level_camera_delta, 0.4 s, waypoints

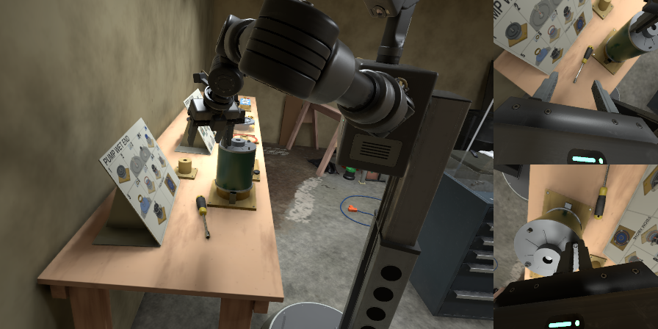R -37 354 1019, 0 100 0, -84 0 -54, 10. L -84 257 753, -24 87 44, 88 0 48, 65. Base. Camera 575, 4 39 92, 99 -10 0

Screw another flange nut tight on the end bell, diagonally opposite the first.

R500502500500605500497 L499500500 B500500500
